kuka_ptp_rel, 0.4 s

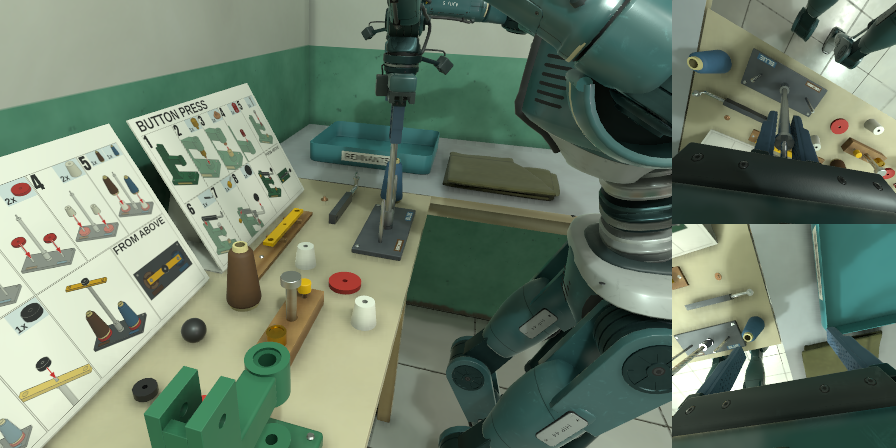R joints 120 73 -113 103 -81 93 -152, 420 -398 252, 0 0 -100, 0 -100 0, 110. L joints 118 -9 -112 88 -58 67 100, 365 -118 217, 0 -1 -100, -26 96 -1, 19. Torso joints 420. Base. Camera 236 730 445, 25 -86 -45, -96 -29 3

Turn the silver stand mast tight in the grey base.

L: PTP_REL {A1 -5.31, A2 1.56, A3 5.14, A4 -0.43, A5 -6.59, A6 5.45, A7 -42.35}
L: GRIP(0.1)
